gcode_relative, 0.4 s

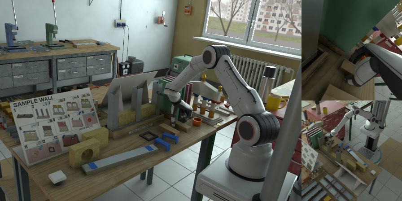R 627 -385 27, 0 0 -100, -8 -100 0, 63, tips 21 25 177, 34 108 178, 9 109 178, -14 57 94, -30 55 85. Base. Camera -141 936 759, 56 -74 -36, -77 -63 9

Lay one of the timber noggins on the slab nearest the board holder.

G91 G1 X-0.1 Y0.1 Z-0.6 A0.0 B0.0 C0.0 S52.4
M100 (thumb) -0.1 6.0 0.0
M100 (index) 0.0 -4.7 0.1
M100 (middle) 0.0 -5.5 0.1
